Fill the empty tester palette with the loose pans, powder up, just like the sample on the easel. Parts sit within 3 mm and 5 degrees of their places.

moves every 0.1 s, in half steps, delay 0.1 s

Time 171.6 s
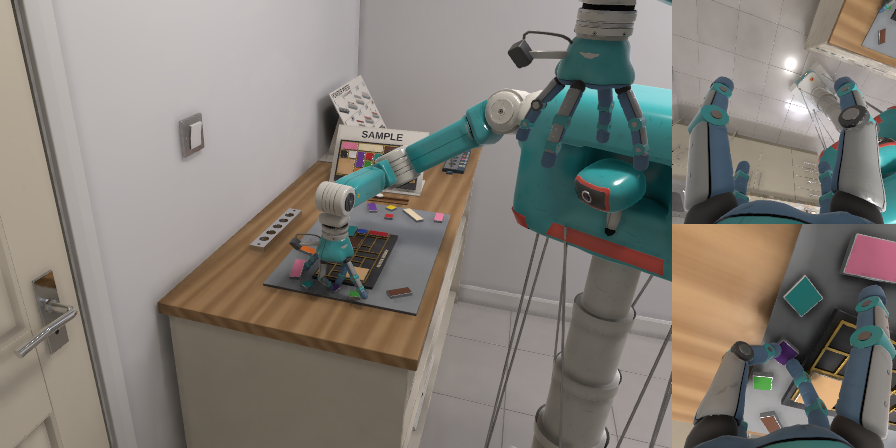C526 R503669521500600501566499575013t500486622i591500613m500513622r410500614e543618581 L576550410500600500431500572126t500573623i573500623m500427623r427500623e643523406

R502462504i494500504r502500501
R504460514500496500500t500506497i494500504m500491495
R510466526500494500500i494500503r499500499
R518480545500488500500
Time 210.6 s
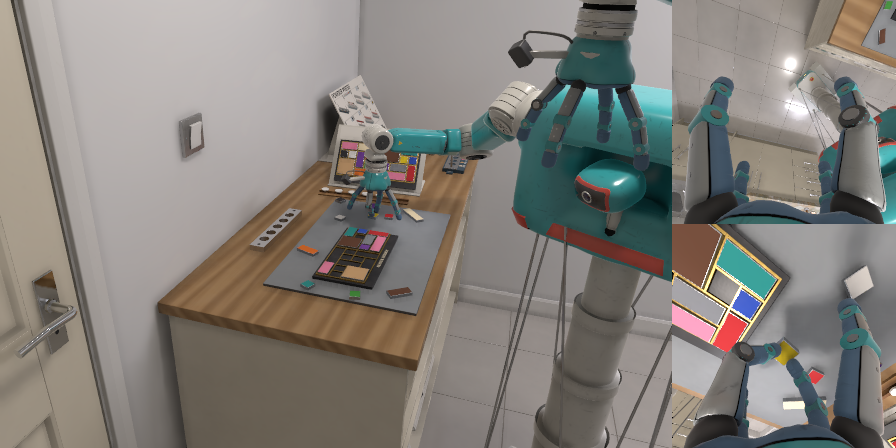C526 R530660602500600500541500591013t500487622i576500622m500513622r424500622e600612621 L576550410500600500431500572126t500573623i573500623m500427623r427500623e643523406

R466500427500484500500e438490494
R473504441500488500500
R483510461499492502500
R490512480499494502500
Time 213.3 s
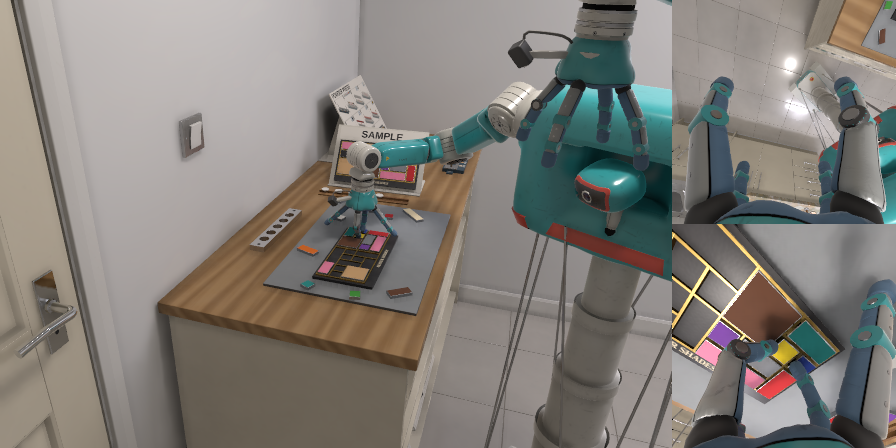C526 R521666584500600501529500596023t500482623i596500609m500518623r406500611e585614617 L576550410500600500431500572126t500573623i573500623m500427623r427500623e643523406

R499474512501502498500r498500498
R495474526501504498500i501500499
R491484547500508500500
R489494565500510500500r498500498
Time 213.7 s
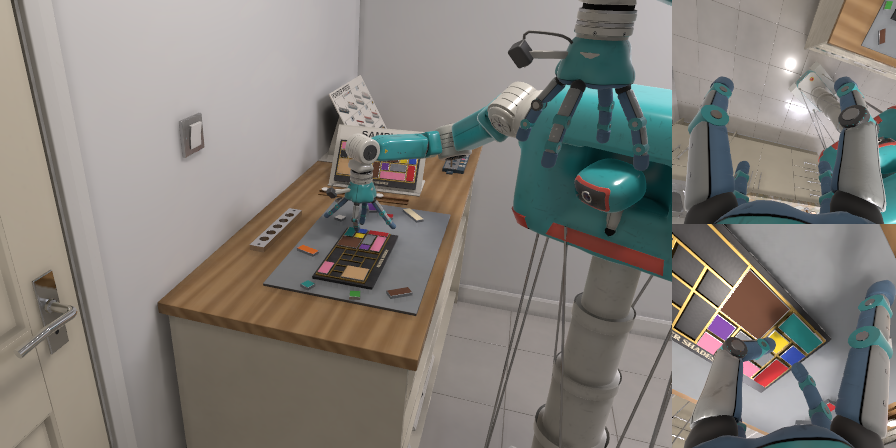C526 R520661587500600501531499595030t500478623i595500610m500522623r407500611e585612619 L576550410500600500431500572126t500573623i573500623m500427623r427500623e643523406

R487498581500512500500e514492508
R482498590500514500500r498500498
R484498594500516500500
R483498596500516500500r498500498
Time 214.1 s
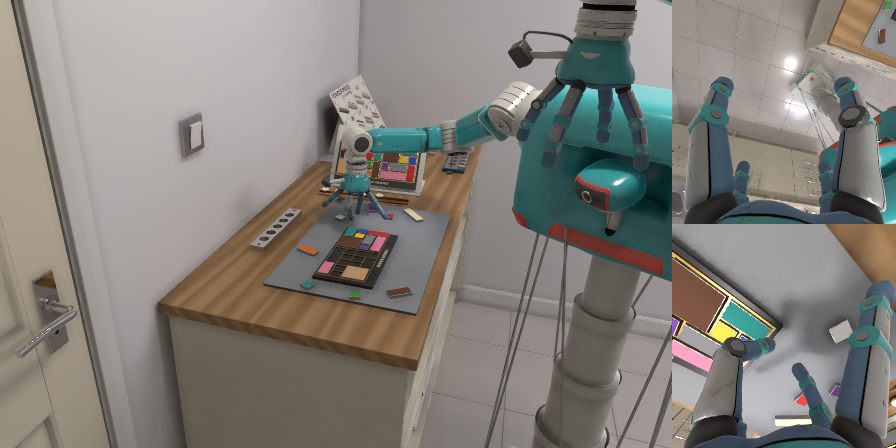C526 R517661605500600501540499592030t500478623i595500610m500522623r408500612e587609621 L576550410500600500431500572126t500573623i573500623m500427623r427500623e643523406

R483498593500514500500r498500498
R483498593502514501500r498500498e488490503
R483498593502514501500e483492499
R483498593500514500500
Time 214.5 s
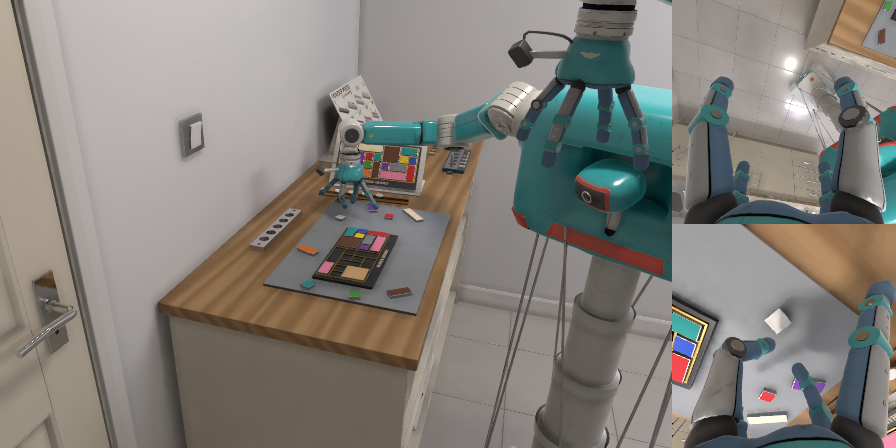C526 R513661623500600501549499587030t500478623i595500610m500522623r410500614e586606622 L576550410500600500431500572126t500573623i573500623m500427623r427500623e643523406

R483498593500514500500r496500497
R484500592502516501500
R486502578502512501500r496500496
R487506561502510501500r497500497
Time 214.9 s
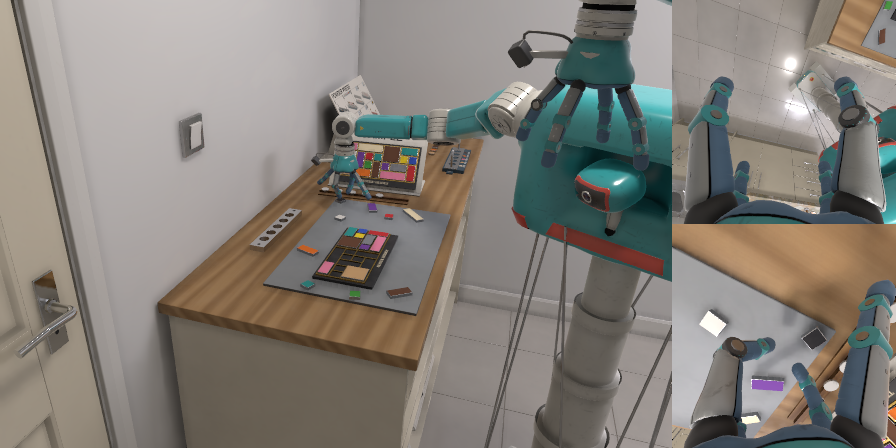C526 R509661645500600500559500581030t500478623i595500610m500522623r408500612e579602621 L576550410500600500431500572126t500573623i573500623m500427623r427500623e643523406

R493512541r497500497
R497516523500504500500r496500496
R500510510500502500500
hold
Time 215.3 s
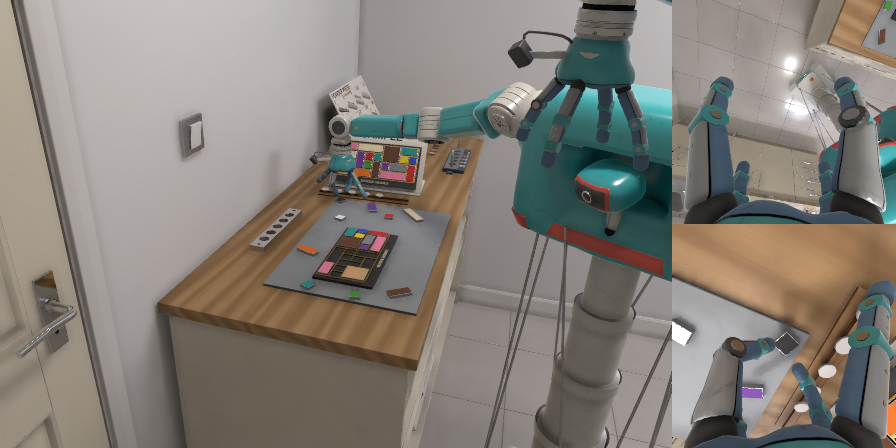C526 R507664653500600500563500578030t500478623i595500610m500522623r408500612e571601619 L576550410500600500431500572126t500573623i573500623m500427623r427500623e643523406

hold
hold
R502510501500502500500
R500520503500506500500
R500522503
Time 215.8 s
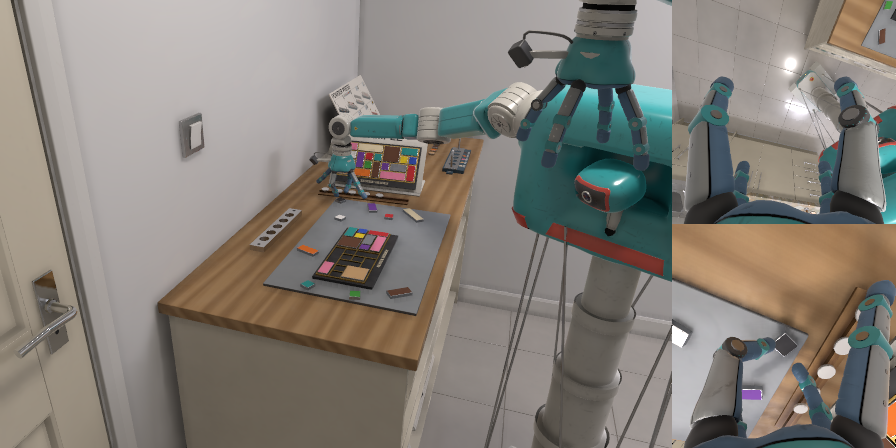C526 R507665653500600501563500578030t500478623i595500610m500522623r408500612e571601619 L576550410500600500431500572126t500573623i573500623m500427623r427500623e643523406

R500514500
R500508500
R500504500
hold
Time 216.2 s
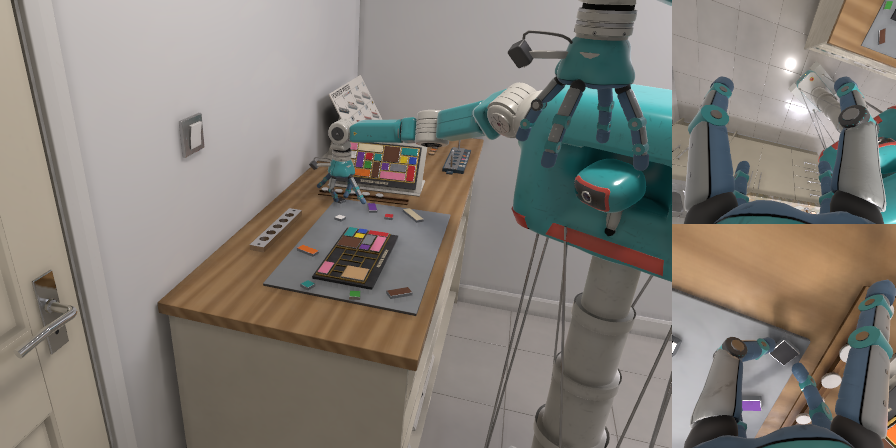C526 R507668653500600501564500576030t500478623i595500610m500522623r408500612e570603618 L576550410500600500431500572126t500573623i573500623m500427623r427500623e643523406

hold
Rt500503500i501500499m500496500
Rt500504500m500495500
Rt500504500
Rt500504500m500495500
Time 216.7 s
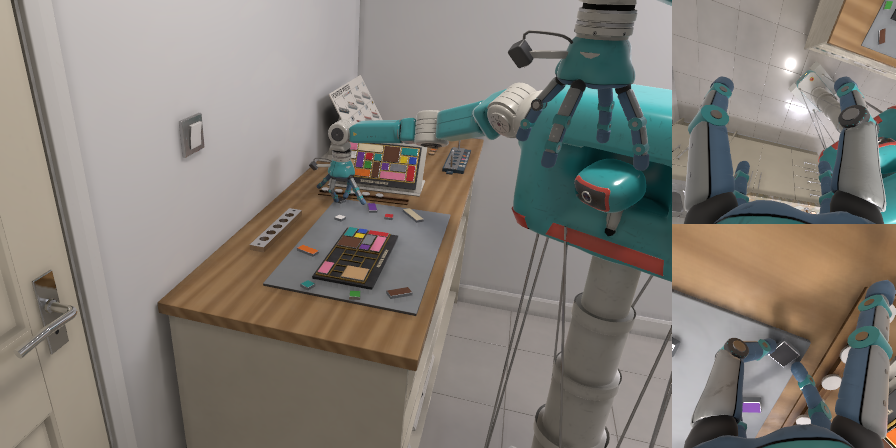C526 R507669653500600501564500576026t500480623i595500610m500520623r408500612e569603617 L576550410500600500431500572126t500573623i573500623m500427623r427500623e643523406

Rt500504500m500495500
Rt500499500m500499500
Rt500503498i501500499m500495497r497500497
Rt500505497i499500501m500491495r499500499
Ri497500502m500493496r501500500
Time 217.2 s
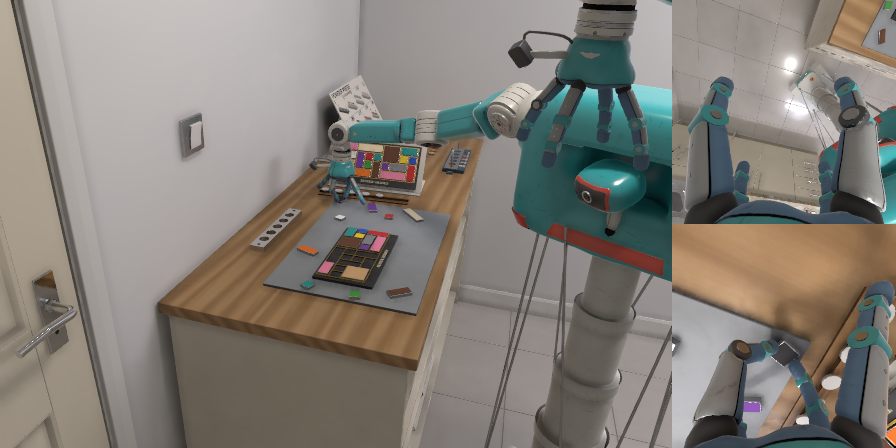C526 R507669653500600501564500576020t500483623i595500610m500516623r408500612e569603617 L576550410500600500431500572126t500573623i573500623m500427623r427500623e643523406

Rt500504499i496500503m500494498r501500501
Ri496500503m500494497r501500501
R502492501t500505498i495500504m500492496r502500501
R502486501i494500504r503500502
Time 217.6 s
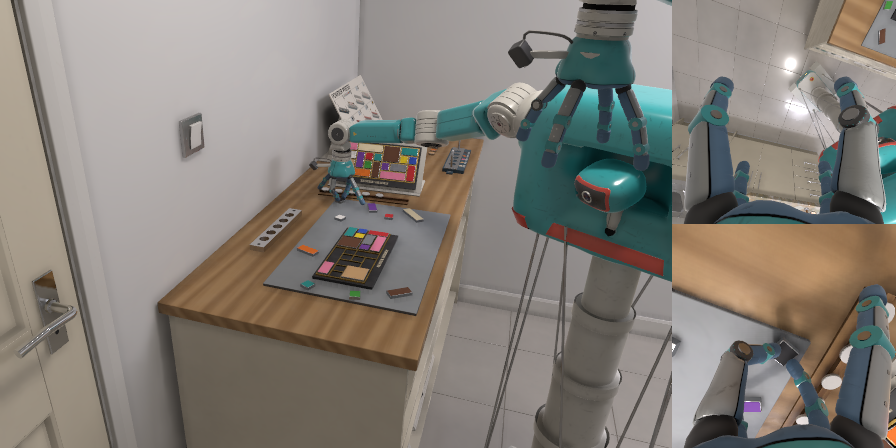C526 R507668653500600501564500576013t500486622i591500613m500513622r411500615e569603617 L576550410500600500431500572126t500573623i573500623m500427623r427500623e643523406

R500472500i494500504r503500502
R500462497i495500503r505500503e509492507
R500462490500498500500i495500503
R501472476i495500503r504500502
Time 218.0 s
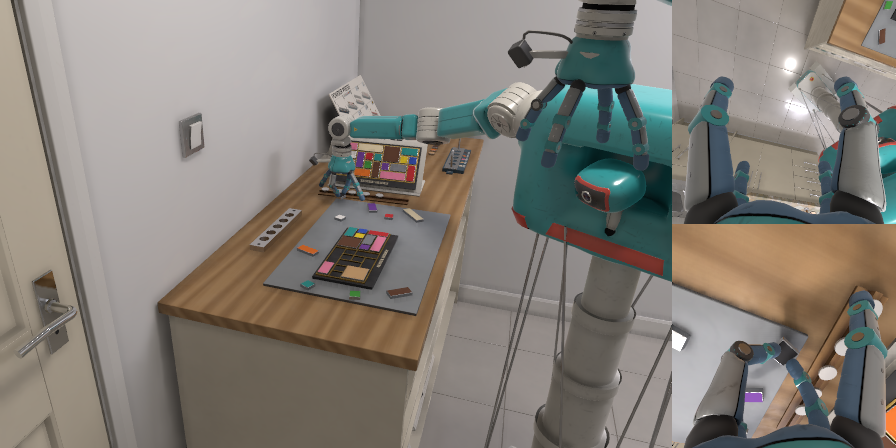C526 R507665653500600501564500577013t500486622i585500617m500513621r414500617e571601619 L576550410500600500431500572126t500573623i573500623m500427623r427500623e643523406

R500482452500496500500i496500502r504500502
R499492430500492500500
R498496415500490500500i498500501r504500502
R499498405500490500500i497500501r504500502
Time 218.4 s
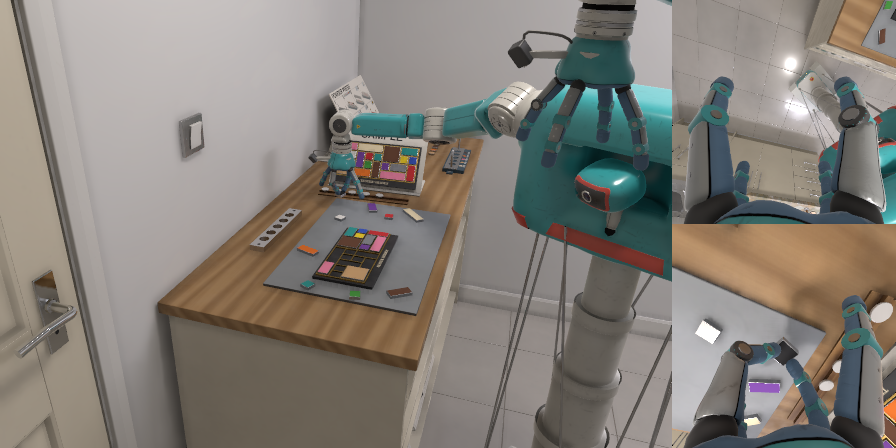C526 R507660643500600501561499579013t500486622i579500620m500513621r420500620e576602621 L576550410500600500431500572126t500573623i573500623m500427623r427500623e643523406

R498498399500490500500e512524494
R498498399498490499500e503526490
R497496398498490499500
R497496398498490499500
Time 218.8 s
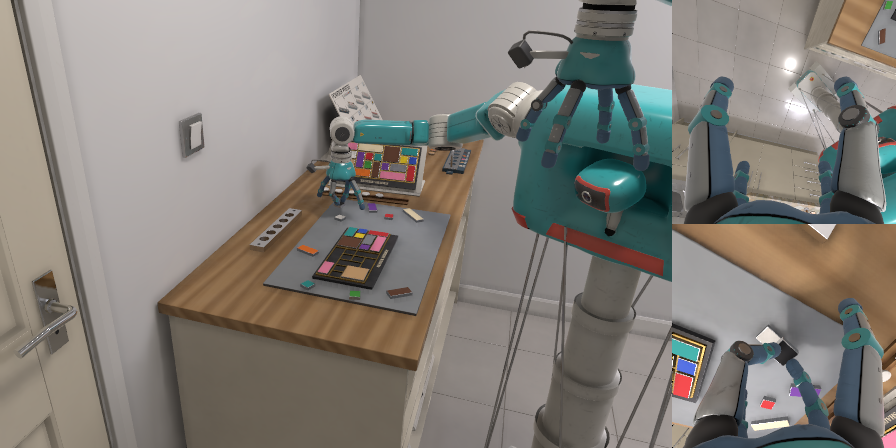C526 R507660622500600501555499583013t500486622i576500622m500513621r423500621e579606620 L576550410500600500431500572126t500573623i573500623m500427623r427500623e643523406

R499498398500490500500
R498498399499490502500
R498498399497490500500e477522477
R497496398498490499500e471524472
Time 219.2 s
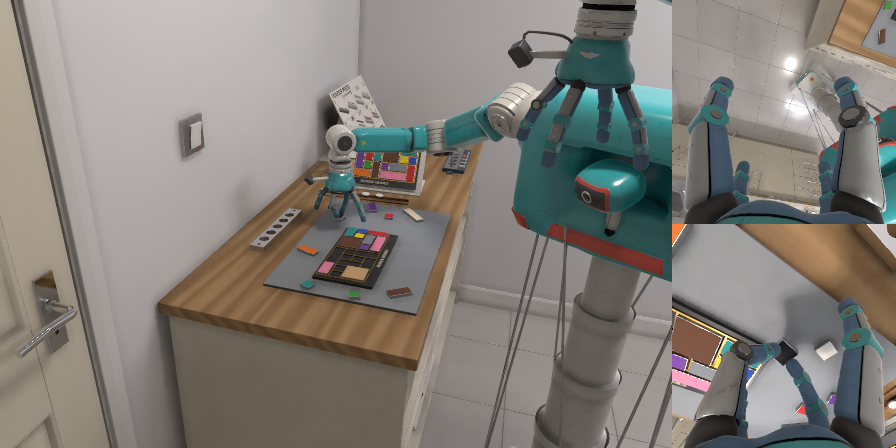C526 R506660600500600501549499587013t500486622i576500622m500513621r423500622e576609617 L576550410500600500431500572126t500573623i573500623m500427623r427500623e643523406

R498498396500490500500
R499496398500490500500
R497496398500488500500e453496476
R498496399498490499500e450494473
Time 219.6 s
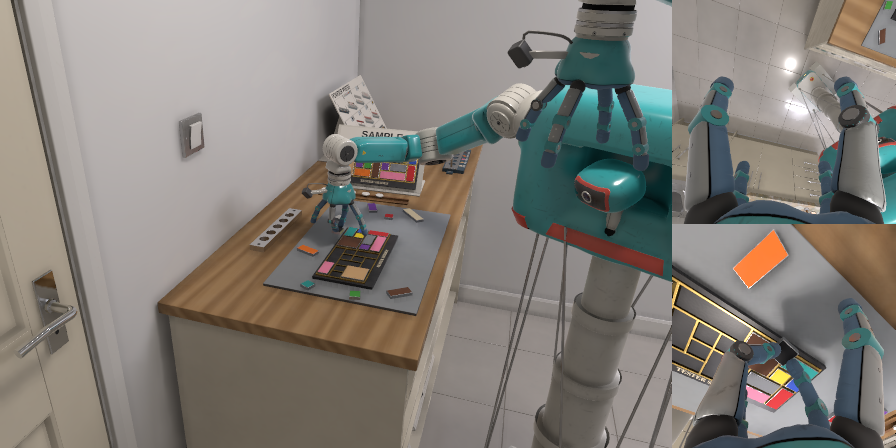C526 R505660578500600501542499591013t500486622i576500622m500513621r423500622e569614611 L576550410500600500431500572126t500573623i573500623m500427623r427500623e643523406

R499498398498490499500
R499498395499490502500e448504456
R498496396499490502500e445496457
R498496402498490499500
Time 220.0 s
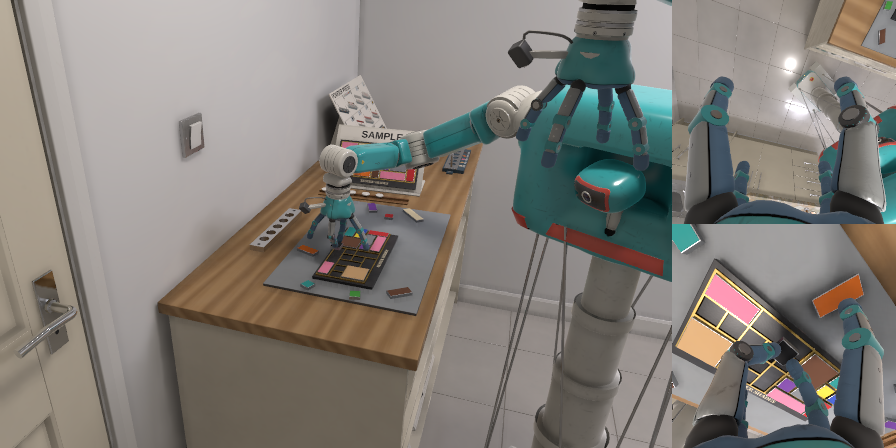C526 R505660555500600501535499594013t500486622i576500622m500513621r423500622e558613604 L576550410500600500431500572126t500573623i573500623m500427623r427500623e643523406

R500500416498490499500
R500506432500492500500
R502512456
R501514476499498502500
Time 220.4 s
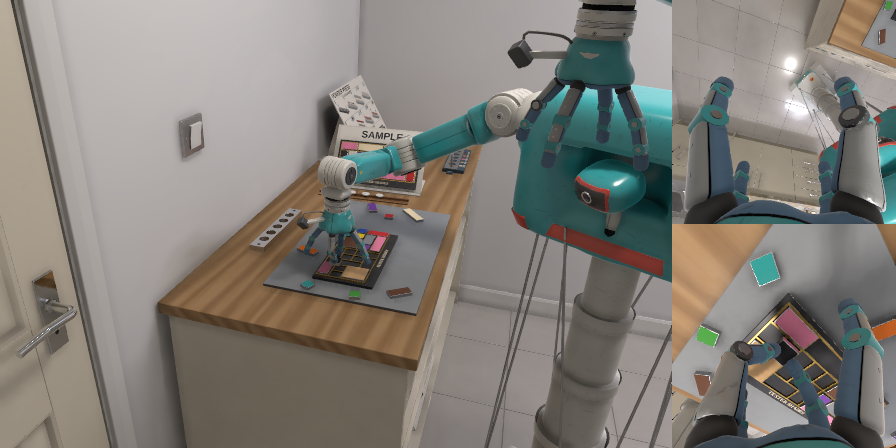C526 R504661537500600501529499596013t500486622i576500622m500513621r423500622e549615593 L576550410500600500431500572126t500573623i573500623m500427623r427500623e643523406

R500508490
hold
hold
hold
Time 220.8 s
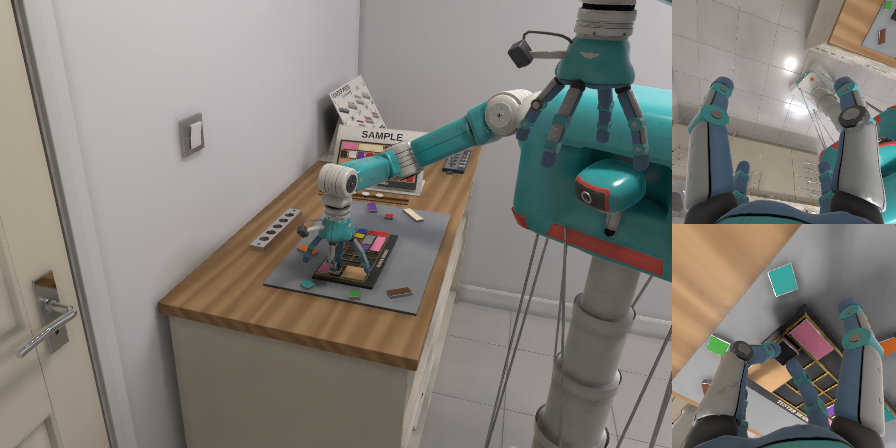C526 R504663534500600501528499596013t500486622i576500622m500513621r423500622e548616591 L576550410500600500431500572126t500573623i573500623m500427623r427500623e643523406

R503504505
R504510508
R502510507
R500508503
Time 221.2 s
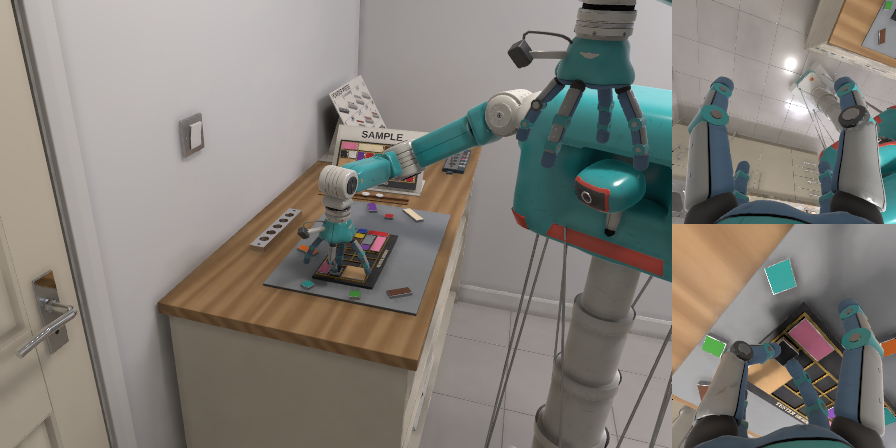C526 R505665535500600501528499596013t500486622i576500622m500513621r423500622e548617591 L576550410500600500431500572126t500573623i573500623m500427623r427500623e643523406

R500506500
R502504501
R502500501
hold
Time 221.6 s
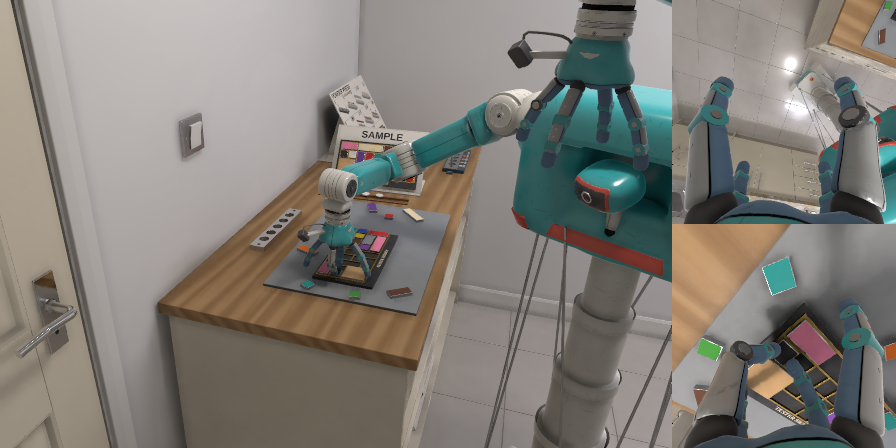C526 R505666535500600501528499596013t500486622i576500622m500513621r423500622e549617591 L576550410500600500431500572126t500573623i573500623m500427623r427500623e643523406

hold
Rt500504498i501500499m500493497r499500499
Rt500501499i509500495m500498499r491500495
R502492501t500497501i516500491m500504501r486500492
R502482501t500496501i514500491m500506502r485500491
R494474498500504500500t500492501i511500492m500510502r490500492
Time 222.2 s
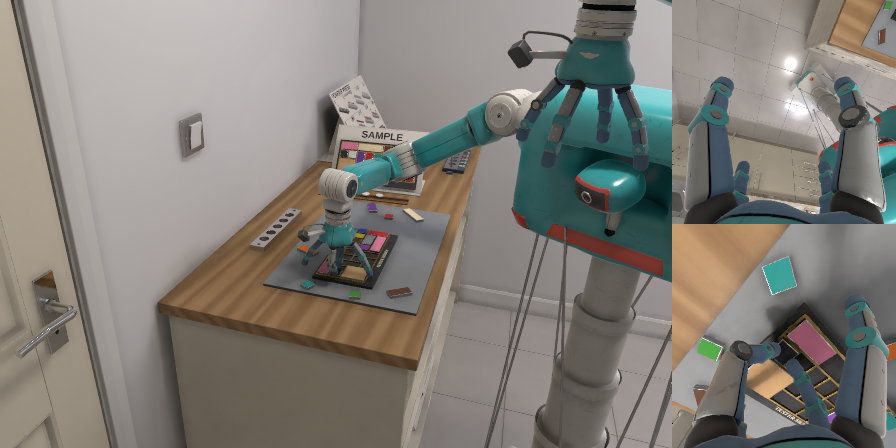C526 R505666535500600501528499596014t500485622i584500617m500513621r416500618e549617591 L576550410500600500431500572126t500573623i573500623m500427623r427500623e643523406

R485470490500510500500
R471476482501522498500i505500495r497500497e473484476
R454486471501536498500t500499500m500502500e465488460
R445496467500542500500i502500498
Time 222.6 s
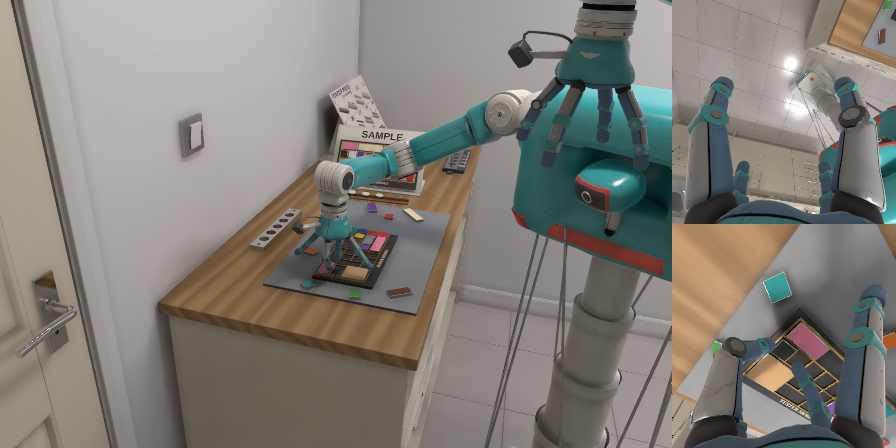C526 R501661533500600501536499593030t500478623i592500612m500522623r409500613e545615589 L576550410500600500431500572126t500573623i573500623m500427623r427500623e643523406

R446506468500540500500
R457510477499532502500i504500496
R474512485499520502500
R488512493500510500500
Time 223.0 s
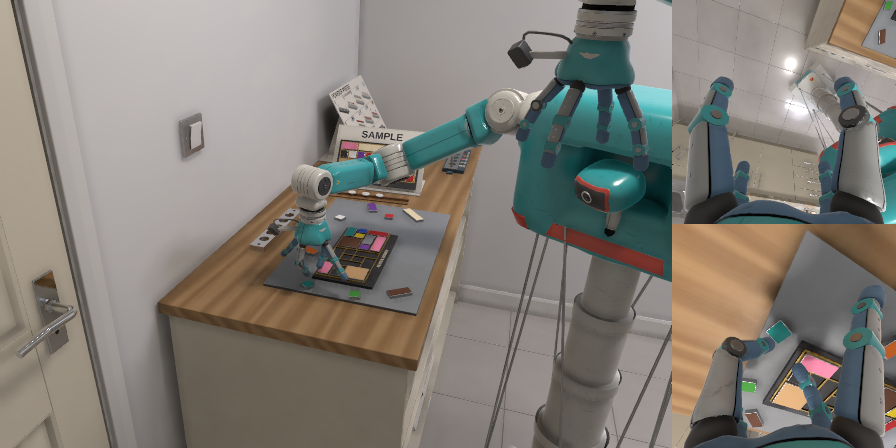C526 R490662526501600501561499579031t500478623i591500613m500522623r409500613e539615578 L576550410500600500431500572126t500573623i573500623m500427623r427500623e643523406

R497506498500504500500
hold
R502496501
hold
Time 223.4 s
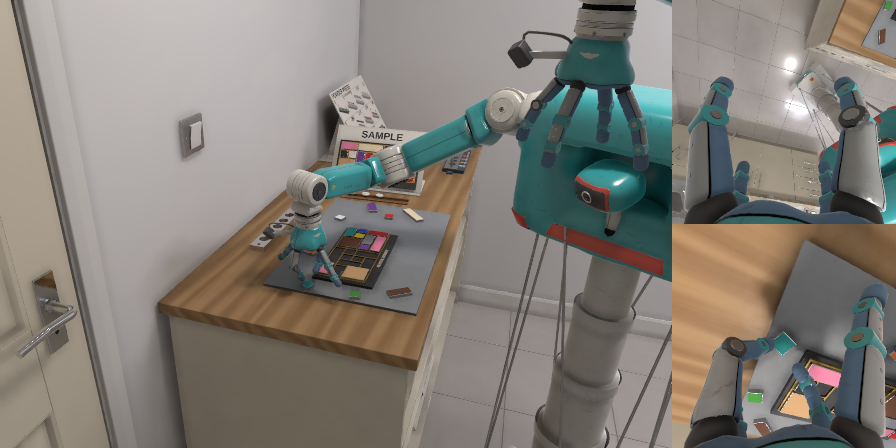C526 R488664525501600501564499576031t500478623i592500612m500522623r409500613e539616576 L576550410500600500431500572126t500573623i573500623m500427623r427500623e643523406

hold
R500510500500502500500
R500522500500506500500
R500524500
R502516501
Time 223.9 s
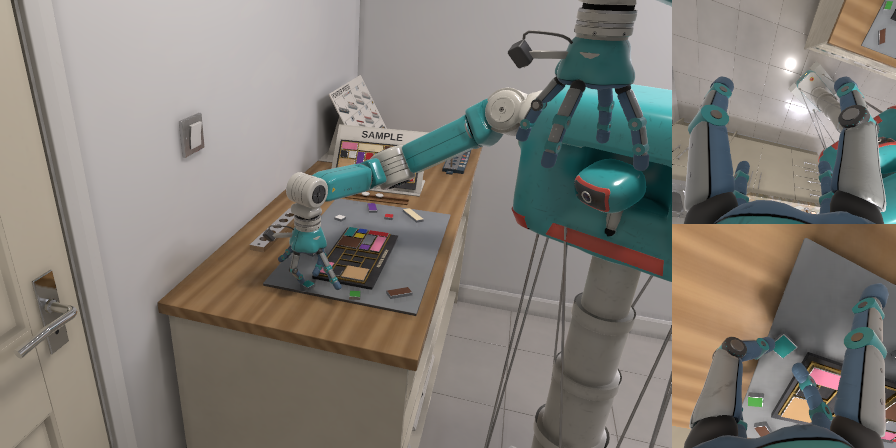C526 R488666525501600501566499575031t500478623i592500612m500522623r409500613e539617575 L576550410500600500431500572126t500573623i573500623m500427623r427500623e643523406

R502508501
R502502501t500504500m500496500r495500495
R502500501m500495500
Rt500504500m500495500
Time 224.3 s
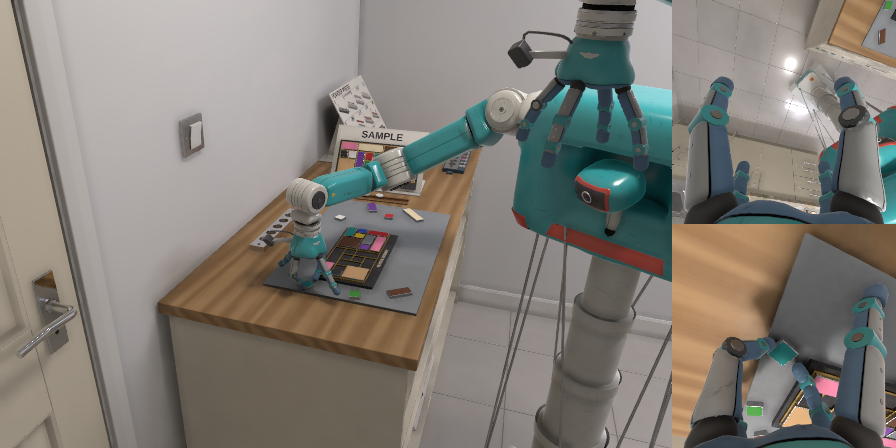C526 R488669525501600501566499575030t500479623i592500612m500522623r409500613e539617575 L576550410500600500431500572126t500573623i573500623m500427623r427500623e643523406

Rt500504500m500495500
Rt500504500m500495500
Rt500501500m500497500
Rt500503498i503500497m500495497r497500497
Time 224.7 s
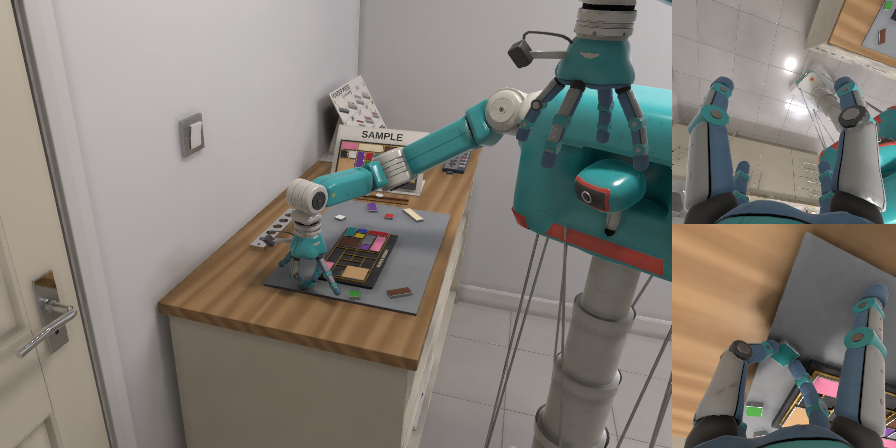C526 R488669525501600501566499575020t500483623i592500612m500517624r408500612e539617575 L576550410500600500431500572126t500573623i573500623m500427623r427500623e643523406

Rt500505497i501500499m500491495r499500499
Ri499500500r501500500
Rt500505498i499500501m500493497r501500501
R500498500i498500501m500492496r502500501
R500492500t500505498i498500501m500491496r502500501
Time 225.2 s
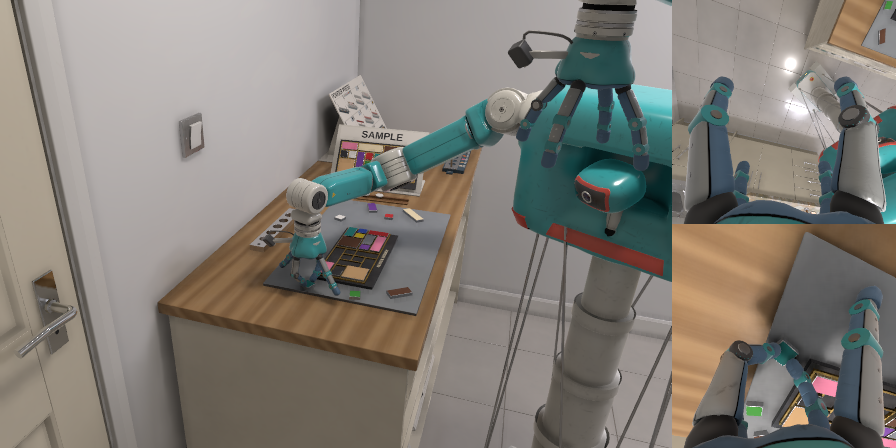C526 R488669525501600501566499575013t500486621i590500614m500513622r410500614e539617575 L576550410500600500431500572126t500573623i573500623m500427623r427500623e643523406

R502484501i497500502r503500502
R502470501i494500504r506500504
R502462501
R505460509500508500500i495500503r505500503e501494511
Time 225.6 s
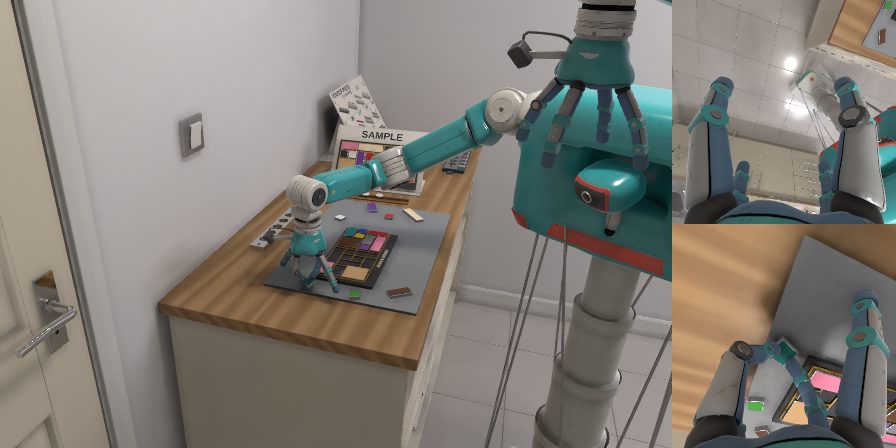C526 R488666525501600501566499575013t500486622i586500617m500512622r414500617e539616576 L576550410500600500431500572126t500573623i573500623m500427623r427500623e643523406

R514466521500518500500e510500520
R526480538500530500500i497500501r503500501e519500540
R533490552502542501500e524490560
R542496563502552501500i497500502r503500501e535492568
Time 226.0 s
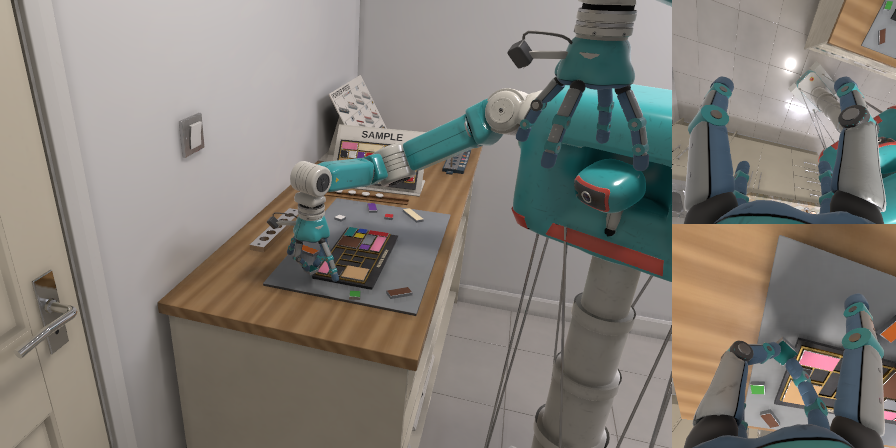C526 R490660528500600501573499569013t500486622i581500619m500512622r419500619e541615580 L576550410500600500431500572126t500573623i573500623m500427623r427500623e643523406

R547498573500560500500i496500502r504500502e545488576
R550498575500562500500e549484577
R550498575500564500500i499500500
R551498574500564500500i499500500
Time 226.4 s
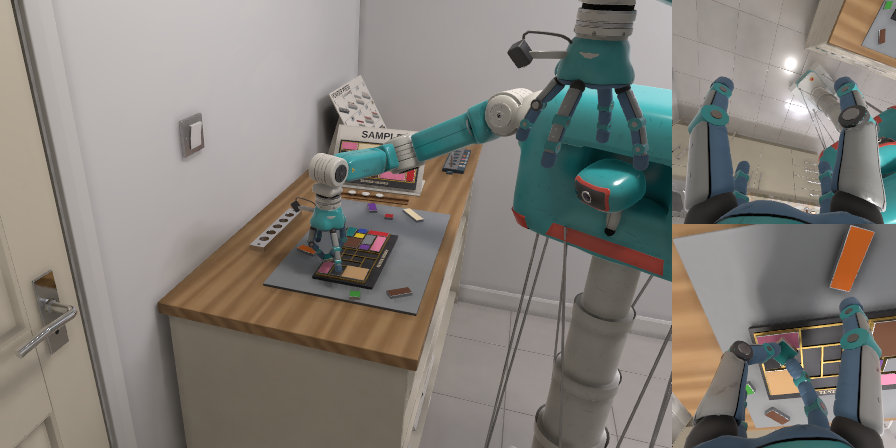C526 R499660542500600501594500535013t500486622i577500621m500512622r423500621e549613596 L576550410500600500431500572126t500573623i573500623m500427623r427500623e643523406

R550498572500560500500
R542502563500552500500
R533508549500542500500
R521512532501528498500
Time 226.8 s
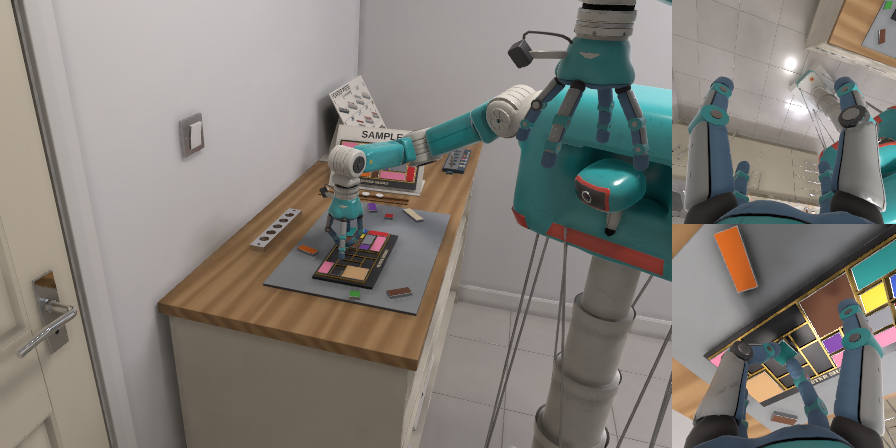C526 R511660558500600501599500486013t500486622i576500622m500512622r424500622e563613608 L576550410500600500431500572126t500573623i573500623m500427623r427500623e643523406

R514512518501516498500
R505508509
hold
hold
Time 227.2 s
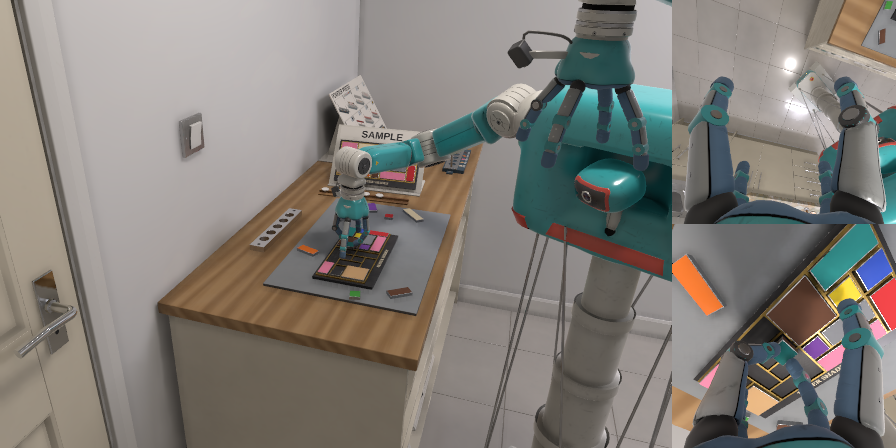C526 R514663563500600501596500472013t500486622i576500622m500512622r424500622e568614610 L576550410500600500431500572126t500573623i573500623m500427623r427500623e643523406

hold
R502504497
R504510495
R502510497
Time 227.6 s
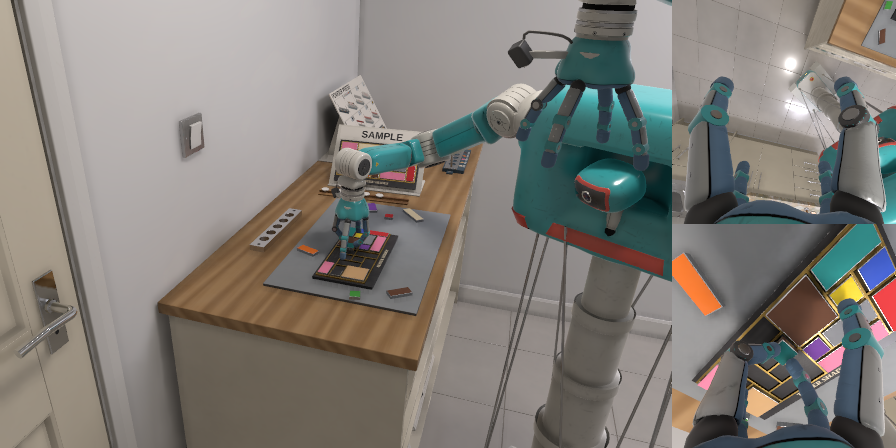C526 R514664563500600501596500472013t500486622i576500622m500512622r424500622e568614610 L576550410500600500431500572126t500573623i573500623m500427623r427500623e643523406

R500506500
R500504500
R500504500
hold
